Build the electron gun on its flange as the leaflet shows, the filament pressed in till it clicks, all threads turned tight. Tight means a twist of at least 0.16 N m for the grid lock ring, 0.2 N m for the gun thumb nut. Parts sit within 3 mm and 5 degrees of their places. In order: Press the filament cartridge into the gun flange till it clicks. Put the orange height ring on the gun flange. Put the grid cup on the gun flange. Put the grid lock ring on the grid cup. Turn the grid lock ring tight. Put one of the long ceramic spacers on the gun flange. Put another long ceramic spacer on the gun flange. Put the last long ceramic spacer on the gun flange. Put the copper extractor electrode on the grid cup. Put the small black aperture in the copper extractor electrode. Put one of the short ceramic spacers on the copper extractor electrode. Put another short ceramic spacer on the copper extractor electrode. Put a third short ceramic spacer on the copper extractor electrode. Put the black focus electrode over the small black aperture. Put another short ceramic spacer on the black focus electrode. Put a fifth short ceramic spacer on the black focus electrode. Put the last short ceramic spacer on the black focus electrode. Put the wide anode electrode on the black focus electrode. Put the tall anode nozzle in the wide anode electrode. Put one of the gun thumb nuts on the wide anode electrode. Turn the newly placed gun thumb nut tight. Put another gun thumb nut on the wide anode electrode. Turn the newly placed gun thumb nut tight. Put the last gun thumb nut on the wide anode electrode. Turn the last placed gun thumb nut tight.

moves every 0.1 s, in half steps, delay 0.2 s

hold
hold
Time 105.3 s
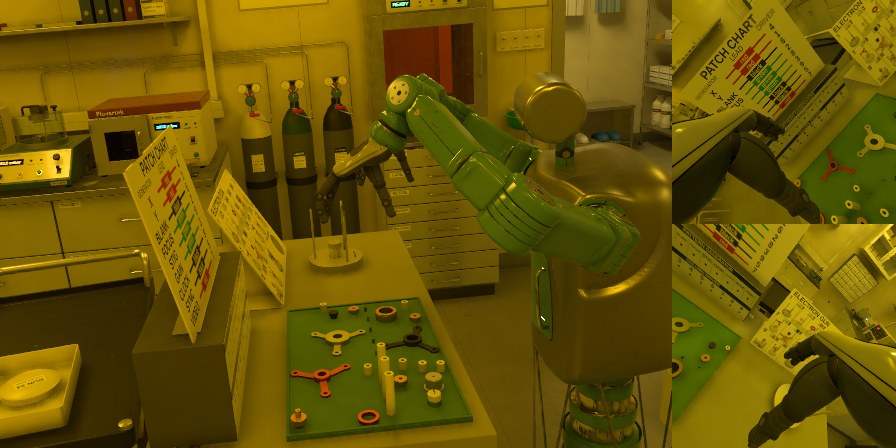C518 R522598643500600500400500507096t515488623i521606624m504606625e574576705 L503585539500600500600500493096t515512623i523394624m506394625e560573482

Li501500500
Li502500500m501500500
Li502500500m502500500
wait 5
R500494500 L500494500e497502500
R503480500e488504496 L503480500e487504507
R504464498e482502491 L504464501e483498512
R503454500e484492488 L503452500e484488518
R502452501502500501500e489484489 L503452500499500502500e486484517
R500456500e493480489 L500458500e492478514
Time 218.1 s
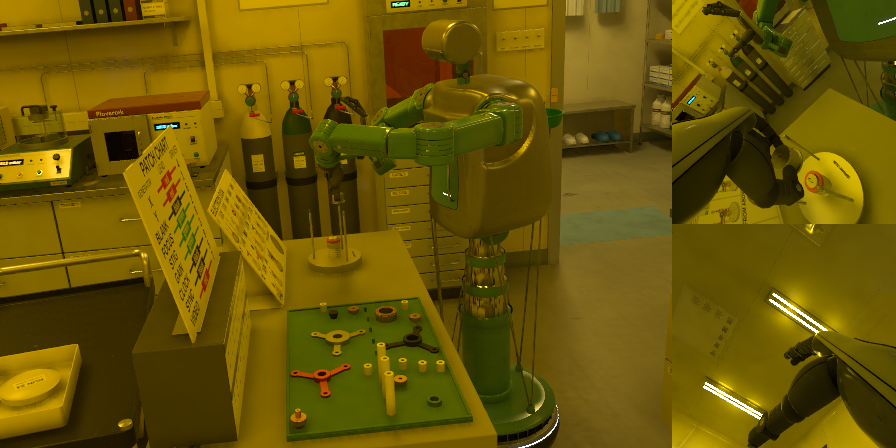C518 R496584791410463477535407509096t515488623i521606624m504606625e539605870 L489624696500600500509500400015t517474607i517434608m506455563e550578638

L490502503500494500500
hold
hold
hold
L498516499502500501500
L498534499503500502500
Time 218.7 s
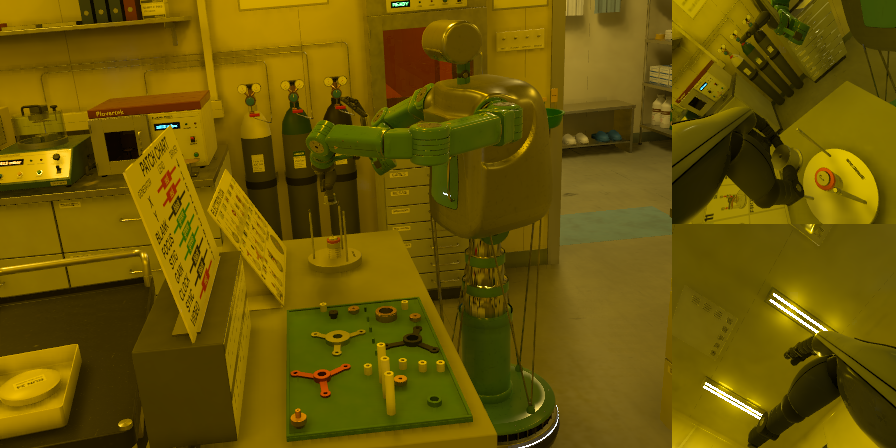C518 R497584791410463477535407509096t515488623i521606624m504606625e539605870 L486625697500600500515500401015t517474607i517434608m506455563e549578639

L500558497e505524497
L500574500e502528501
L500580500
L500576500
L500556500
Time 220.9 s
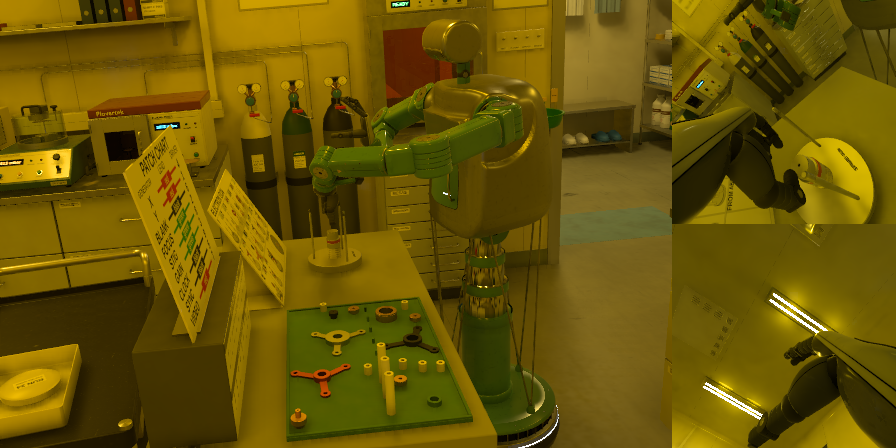C518 R497584791410463477535407509096t515488623i521606624m504606625e539605870 L486635697499600501515501401025t516481607i516426608m506456566e549582639

L500462500
L500482500m500500502
Lm500500501
hold
hold
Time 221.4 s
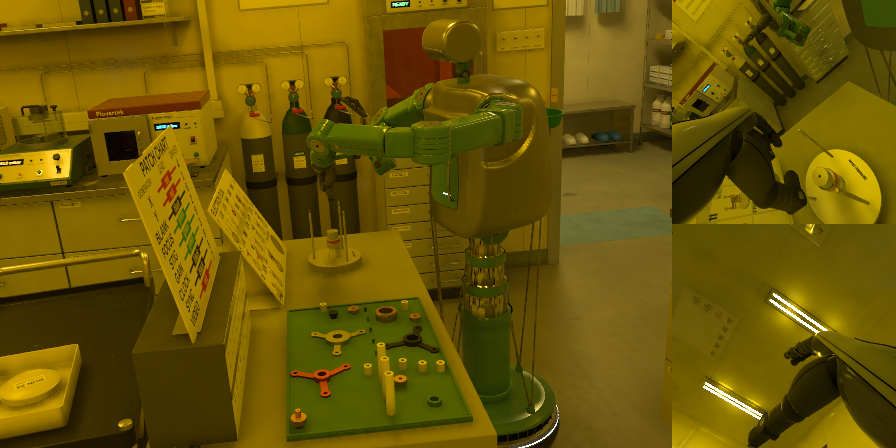C518 R497584791410463477535407509096t515488623i521606624m504606625e539605870 L486623697499600501515502401025t516481607i516426608m506457574e549577639

Lt500500501i500499502
Lt501504508i499493509
Lt503514515i498481515
Lt499525515i499476513
Lt499525508i501481506
Li501490501
Lt499507499i501495499
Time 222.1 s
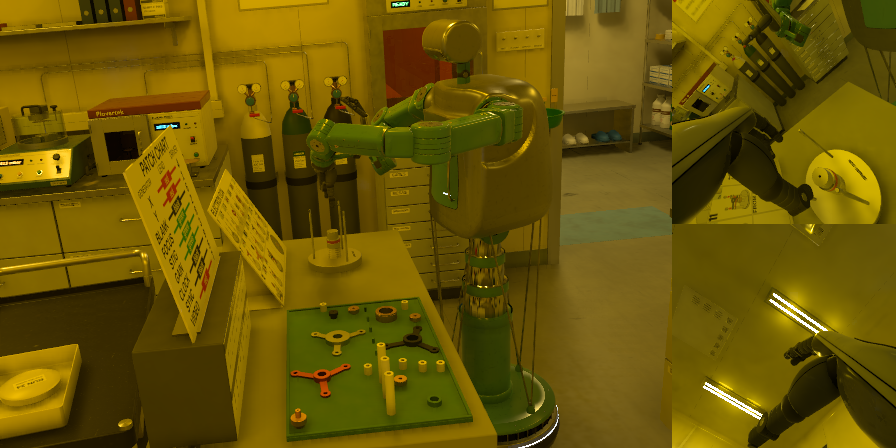C518 R497584791410463477535407509096t515488623i521606624m504606625e539605870 L486623697499600501515502401065t517507624i515398625m506457574e549578639

Lt499503499
hold
hold
L500482500t499491501i499505501
L502466491500498500500t499485502i499511501
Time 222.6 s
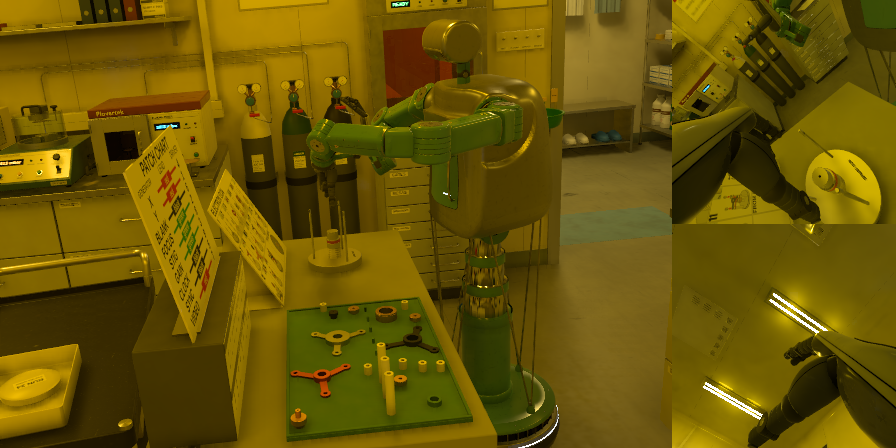C518 R497584791410463477535407509096t515488623i521606624m504606625e539605870 L486623697499600501515502401071t516512623i516396624m506457574e549578639

L513474461500492500500t500483501i500512500
L523494429500486500500t500486500
L527518407500480500500t500495500i500508499e562504447
L530534401500476500500t500496500e565510450
L531542402500476500500t500497500i500502500e570516453
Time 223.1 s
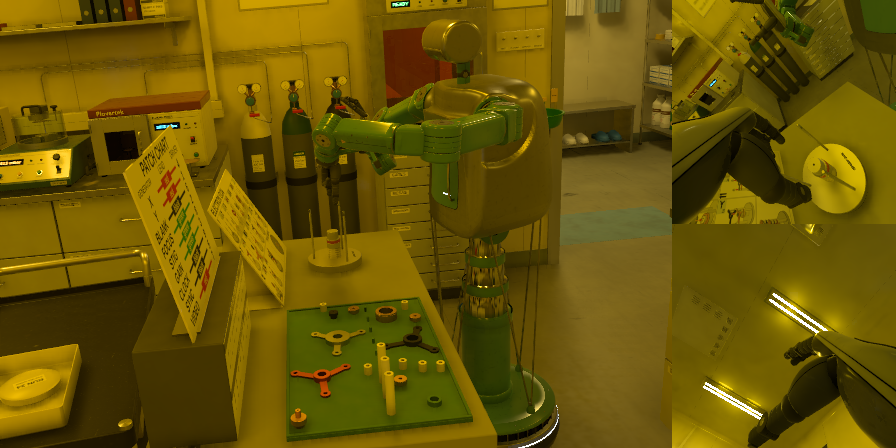C518 R497584791410463477535407509096t515488623i521606624m504606625e539605870 L490620684499600501524502403043t515492624i515411625m506456574e558576631

L531544402500476500500t500492500i500504501m500500499e567516461
L530544401500476497500t500499500i500502500m500500501
L530542401500476497500t500497500i500507500m500500499
L531542402498476499500t500502500i500500499m500500501
L531542402498476499500t500502500i500499500
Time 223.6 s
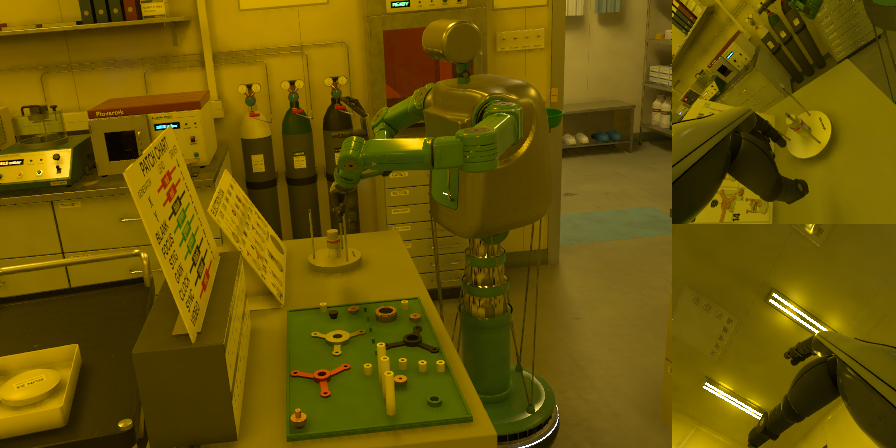C518 R497584791410463477535407509096t515488623i521606624m504606625e539605870 L498632657499600501545502411036t515488624i515418625m506457574e576581621

L530542401500476500500i500497500
L530542401500476500500e544506489
L530544401498476499500e539504493
L531542402498476499500e535506494
L531544402498476499500e528510497
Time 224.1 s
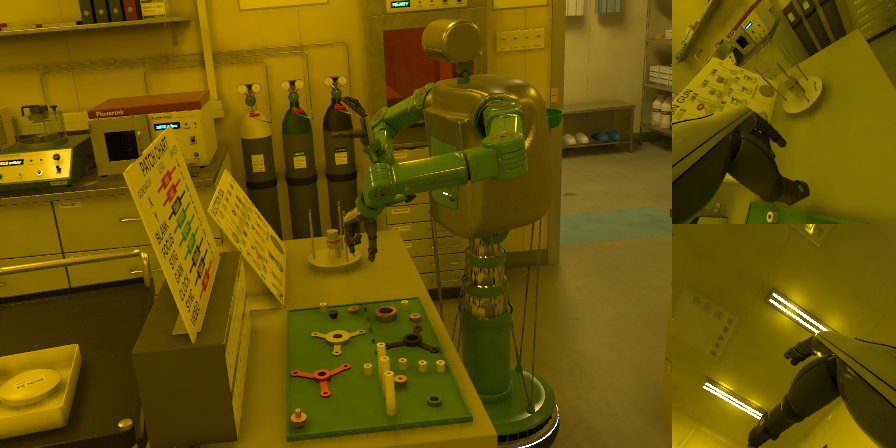C518 R497584791410463477535407509096t515488623i521606624m504606625e539605870 L506643631499600501564501423038t515490624i515417625m506457575e589584617

L528542403500476500500e517510498
L527540407500478500500
L526536419498480499500
L519524441497486500500
L510514465497492500500
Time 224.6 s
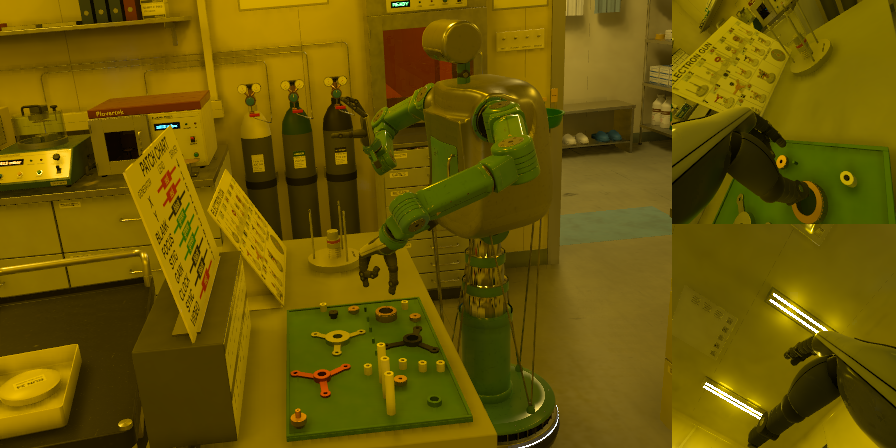C518 R497584791410463477535407509096t515488623i521606624m504606625e539605870 L515655604500600501580500439038t515490624i515417625m506457575e593587617

L504508482
L501502496500498500500
L500500500
hold
L500502500
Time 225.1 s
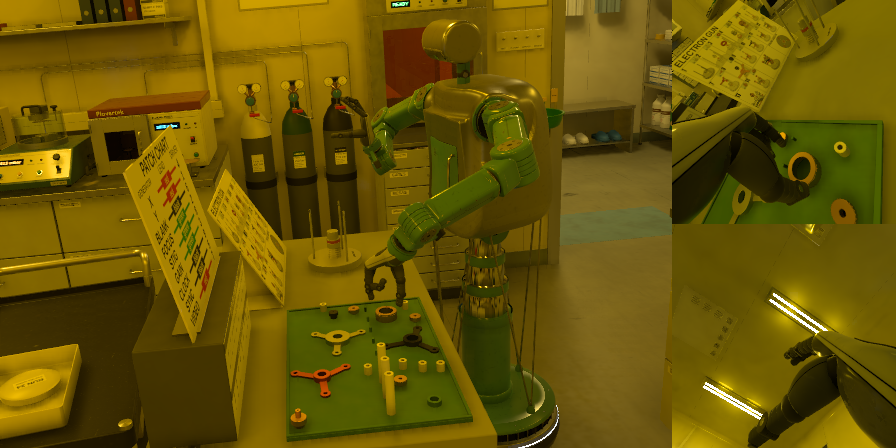C518 R497584791410463477535407509096t515488623i521606624m504606625e539605870 L516656601500600500581501442038t515490624i515417625m506457575e593588617

L500510500
L500520500
L500528500
L500532500
L500528500
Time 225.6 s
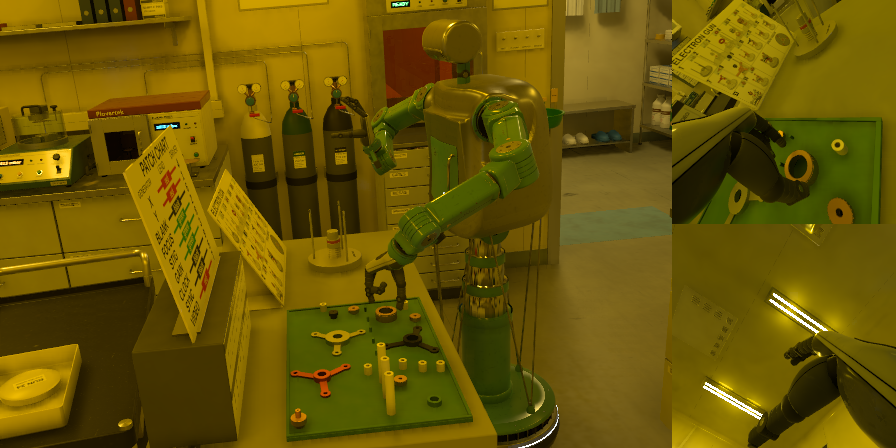C518 R497584791410463477535407509096t515488623i521606624m504606625e539605870 L516660601500600500581501442038t515490624i515417625m506457575e591589617

L500520500
hold
L500502500
hold
hold
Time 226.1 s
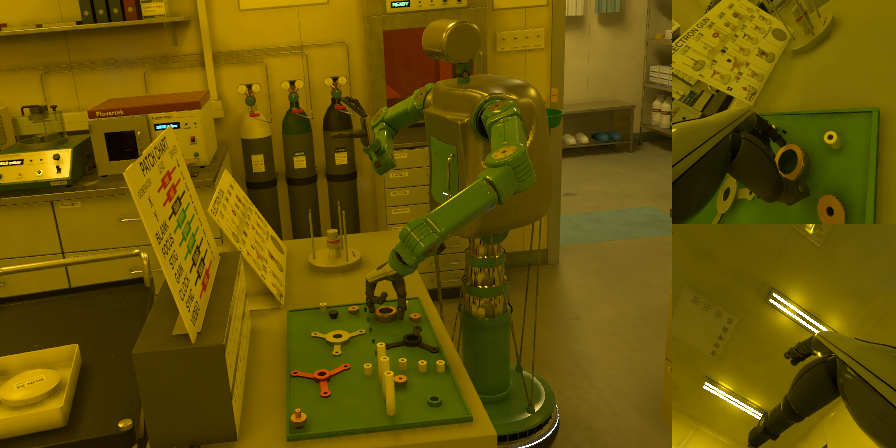C518 R497584791410463477535407509096t515488623i521606624m504606625e539605870 L516664601500600500581500442038t515490624i515417625m506457575e590591618

Lt500495500i500505500
hold
Lt500495500i500505500
Lt500496500i500505500
Lt500496500i500505500
Li500505500
Lt500498500i500502500
Lt501492499i501508499m500500498
Lt501486498i502514498m500500497
L500498500t501485497i502515497m500500497
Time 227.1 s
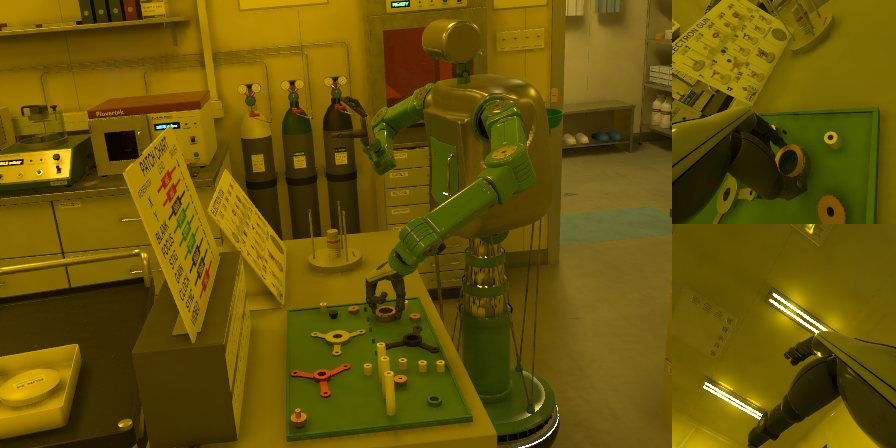C518 R497584791410463477535407509096t515488623i521606624m504606625e539605870 L516664601500600500581500442028t515484625i515425625m506457574e590591618

L499484502t501483497i502517497m500500497
L497468508498498499500m500500497
L493460522498486499500m500500497
L489462537500472500500m500500497
L487468546500464500500
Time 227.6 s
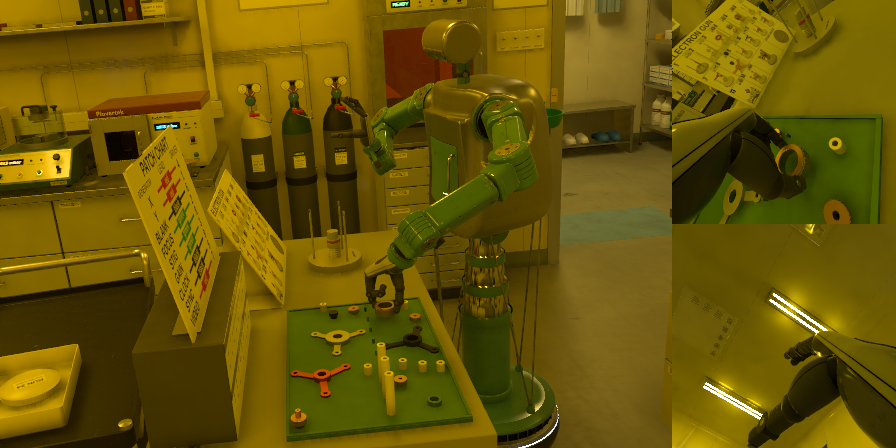C518 R496584791410463477535407509096t515488623i521606624m504606625e539605870 L515659603500600499583499445026t515482624i516426626m506456569e593589617

L486470550502464501500m500500497
L485470552502464501500
L485472552502462501500i501516496m500500497
L485472552502462501500
L485472552501462498500
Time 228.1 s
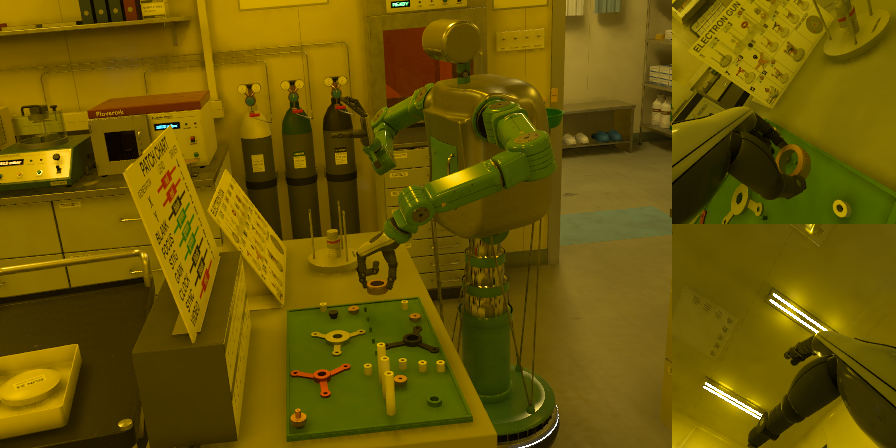C518 R497584791410463477535407509096t515488623i521606624m504606625e539605870 L511651616500600499597500475026t515482624i516426626m506456565e602584616

L483472550501462498500t502483497m500499499
L483472550500462500500e486486499
L483470550502462501500e479490501
L483470550502462501500
L484474549500462500500
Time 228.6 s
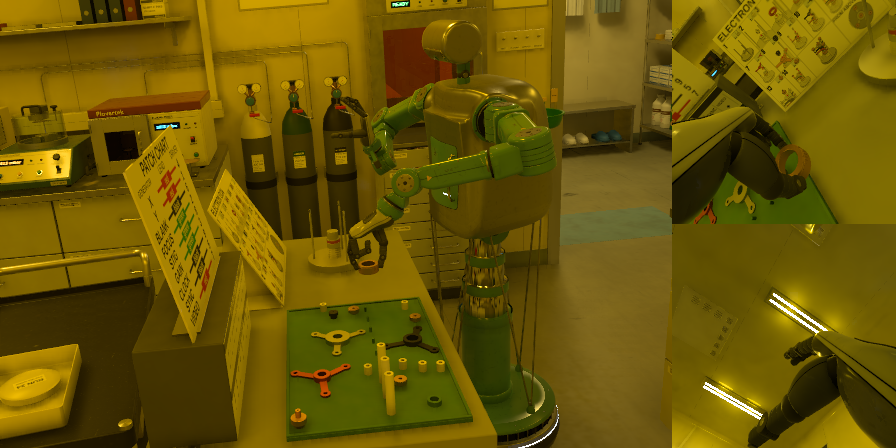C518 R497584791410463477535407509096t515488623i521606624m504606625e539605870 L507643630500600500600500510027t515483624i515426625m506455563e601581616

L484472549500462500500
L483472550500462500500
L483472550500462500500
L485472552500464500500
L485472552500464500500
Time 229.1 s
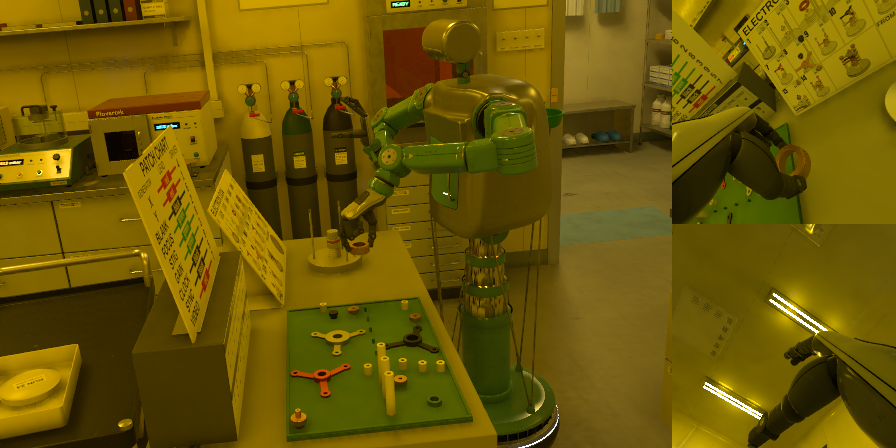C518 R497584791410463477535407509096t515488623i521606624m504606625e539605870 L502636643500600500590500543027t515483624i515426625m506455563e589581617

L486472550500462500500e429484523
L483472550500462500500
L483472550500462500500
L485474552501464498500
L485474552500464500500
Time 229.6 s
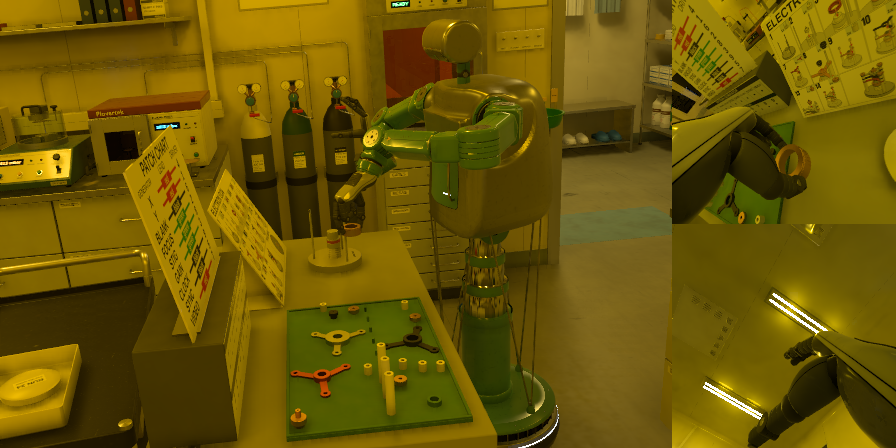C518 R497584791410463477535407509096t515488623i521606624m504606625e539605870 L498628658499600500568500574027t515483624i515426625m506455563e570578624

L485474552498464499500e428484550
L484478553498464499500e430470557
L482480555500462500500e437456560
L482484555500462500500e442456564
L485486554500464500500e446454572
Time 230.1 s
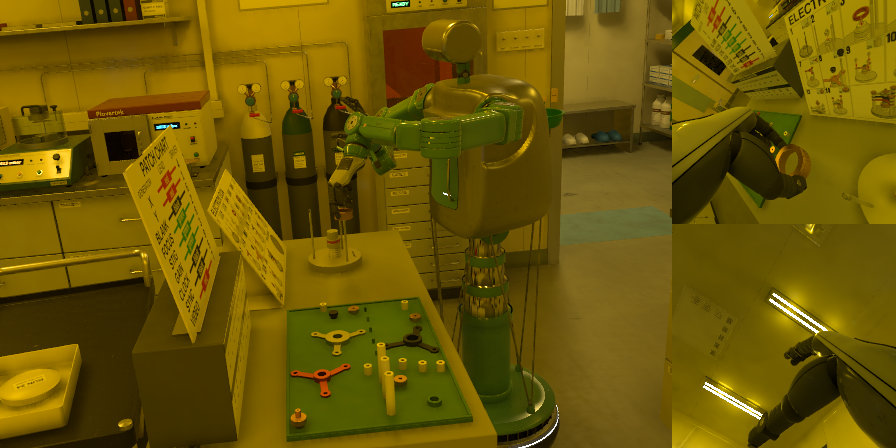C518 R496584791410463477536407509096t515488623i521606624m504606625e539605870 L493622672500600500539500592027t515483624i515426625m506455563e551571637

L484492556501464498500e451458576
L481492556500464500500e455460579
Re499502502 L484498556500464500500e460470580
Re497500500 L482498555500464500500e467472581
L483502550500466500500e473480576
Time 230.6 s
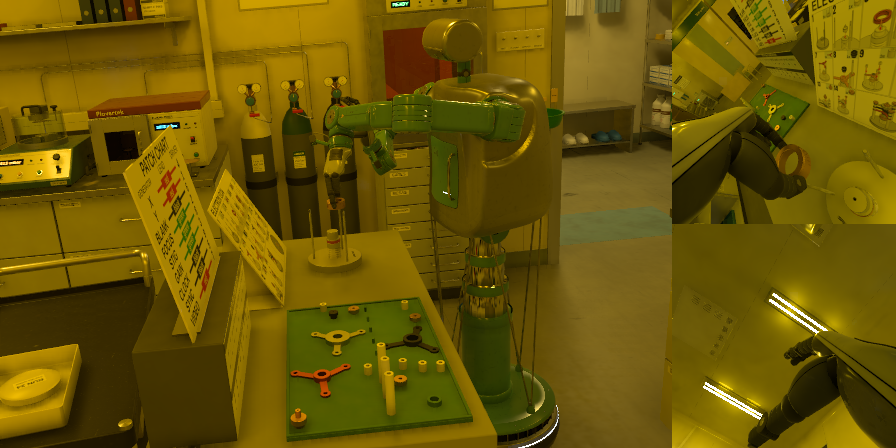C518 R496584791410463477535407509096t515488623i521606624m504606625e539605870 L489620687500600500506500600027t515483624i515426625m506455563e538561657

L487502546500470500500e477488571
L491502534500478500500e486494550
L494502521502486501500e491498531
L497500510e496498515
Le499498504
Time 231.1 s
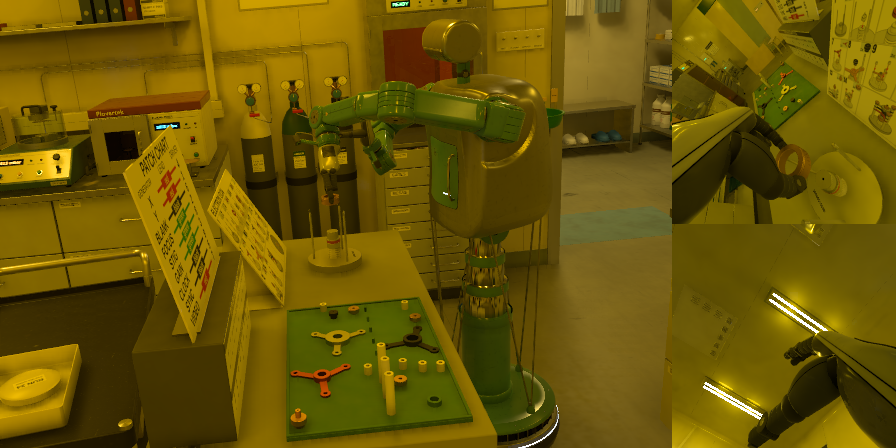C518 R496584791410463477536407509096t515488623i521606624m504606625e538605870 L486621696500600500484500599027t515483624i515426625m506455563e533558673

hold
hold
hold
hold
L500500497
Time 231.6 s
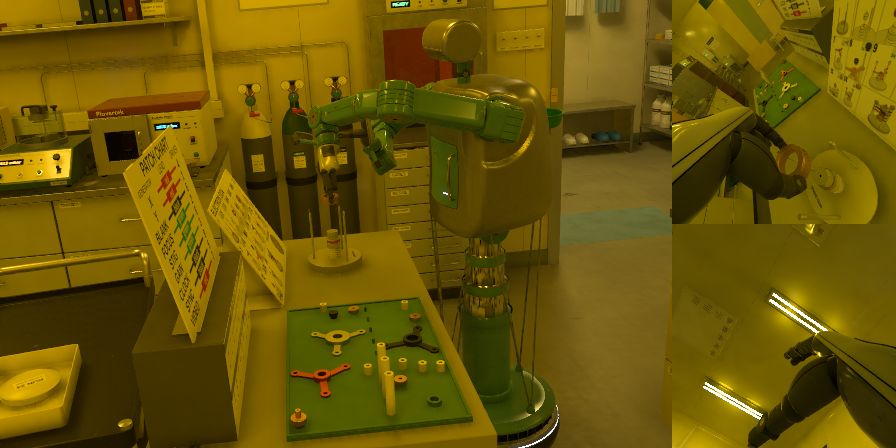C518 R496584791410463477535407509096t515488623i521606624m504606625e538605870 L486621697500600500484500599027t515483624i515426625m506455563e533558674

L500500497
hold
hold
Lt500483497
hold
L500508500
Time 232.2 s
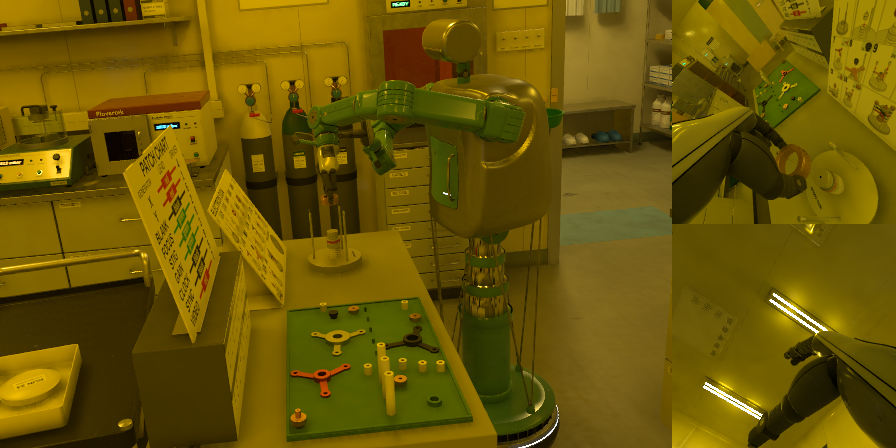C518 R497584791410463477535407509096t515488623i521606624m504606625e538605870 L486621696500600500484500599027t515483624i515426625m506455563e533558673

L501522498504500501500
L502544497510500500500
L504566495514500501500
L504576495513498500500
L504574498e495536493
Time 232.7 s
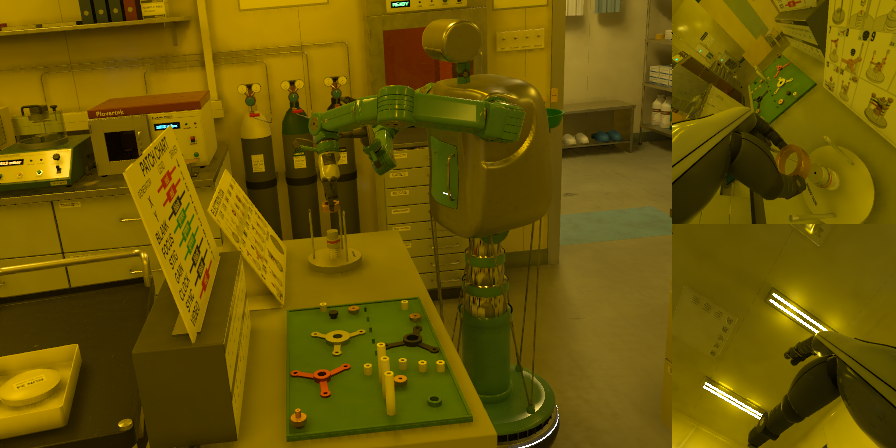C518 R497584791410463477535407509096t515488623i521606624m504606625e538605870 L486630696500600507484493599027t514482624i515426625m506455563e533563670

L503560500e496530499
L502542501e498518503
L500526500
L500514500
L499508502
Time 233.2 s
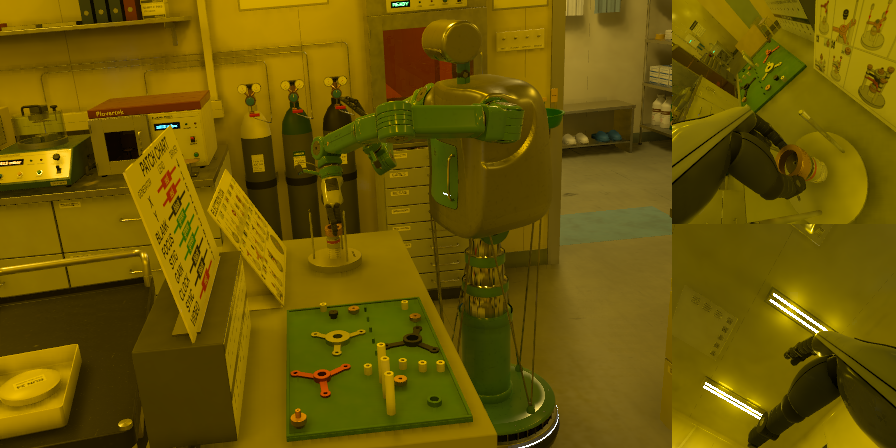C518 R496584791410463477536407509096t515488623i521606624m504606625e539605870 L487645696500600509484491598027t514482624i515426625m506455563e532570670

L499504504
L501502506497502500500
L499500504
L495500503496500499500
L493502502494498498500t503483497
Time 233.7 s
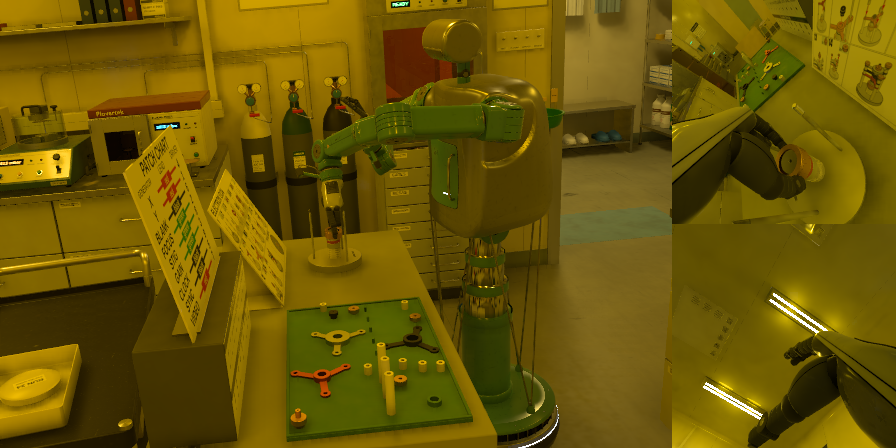C518 R497584791410463477535407509096t515488623i521606624m504606625e539605870 L487646696500600508484492598027t514482624i515426625m506455563e531571671

L497502500491500498500
L500502500491500498500
L500504500493500499500
L501504498494500501500
L501502498496500499500
